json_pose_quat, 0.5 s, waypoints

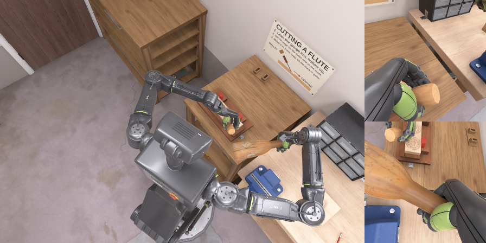R 409 -321 1071, -39 -16 -91, 64 66 -39, 0, tips 14 50 119, 21 48 124, 5 36 118, -13 47 122, -27 48 108. L 405 -73 989, -43 -45 -78, -84 51 16, 28, tips -9 -23 120, 21 -64 124, 5 -69 125, -12 -73 122, -27 -71 109. Base. Camera -173 -203 2278, 33 26 -91, 59 -81 -2
{"right": {"position": [0.409, -0.321, 1.071], "rotation": [0.153, -0.381, -0.899, 0.152], "gripper": 0.000, "thumb": [0.014, 0.050, 0.119], "index": [0.021, 0.048, 0.124], "middle": [0.005, 0.036, 0.118], "ring": [-0.013, 0.047, 0.122], "little": [-0.027, 0.048, 0.108]}, "left": {"position": [0.405, -0.073, 0.989], "rotation": [0.317, 0.486, -0.810, 0.090], "gripper": 0.028, "thumb": [-0.009, -0.023, 0.120], "index": [0.021, -0.064, 0.124], "middle": [0.005, -0.069, 0.125], "ring": [-0.012, -0.073, 0.122], "little": [-0.027, -0.071, 0.109]}, "base": [0.000, 0.000, 0.000]}

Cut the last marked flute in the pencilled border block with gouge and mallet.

{"right": {"position": [0.408, -0.327, 1.083], "rotation": [0.163, -0.350, -0.909, 0.157], "thumb": [0.030, 0.086, 0.091], "index": [0.018, 0.017, 0.104], "middle": [0.006, 0.035, 0.117], "little": [-0.027, 0.048, 0.109]}, "left": {"position": [0.405, -0.073, 0.987], "rotation": [0.318, 0.486, -0.809, 0.090], "gripper": 0.013, "thumb": [0.003, -0.056, 0.110], "index": [0.020, -0.050, 0.119], "middle": [0.006, -0.058, 0.121], "ring": [-0.013, -0.068, 0.121], "little": [-0.027, -0.066, 0.108]}}
